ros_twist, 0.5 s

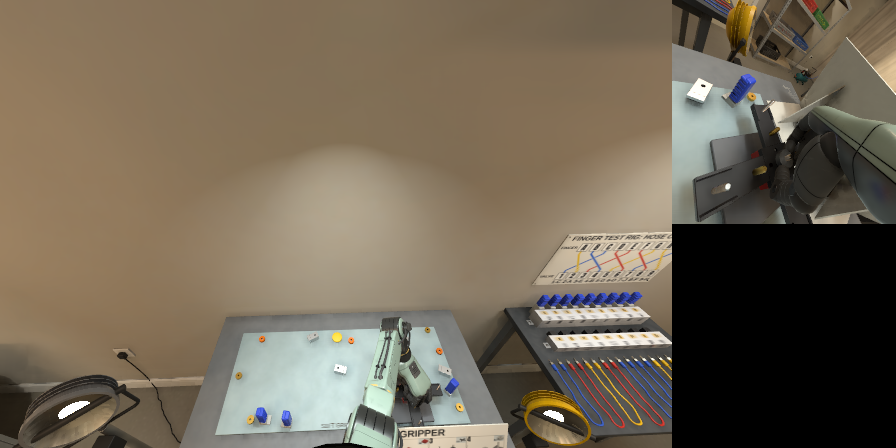R 467 -230 86, -10 10 -99, -71 -71 0, 12, tips 22 35 129, 24 77 131, 8 53 91, -13 49 82. Base. Camera 117 7 1068, 80 5 -60, 7 -100 0

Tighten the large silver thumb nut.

twist: {linear: {x: 0.000, y: 0.000, z: 0.000}, angular: {x: 0.00, y: 0.00, z: 0.00}}
gripper: {position: 0.012}
thumb: {thumb_x: -0.032, thumb_y: 0.006, thumb_z: 0.001}
index: {index_x: 0.033, index_y: -0.008, index_z: 0.001}
middle: {middle_x: 0.000, middle_y: 0.000, middle_z: 0.000}
ring: {ring_x: 0.000, ring_y: 0.000, ring_z: 0.000}
cmd_vel: {linear: {x: 0.000, y: 0.000}, angular: {z: 0.000}}
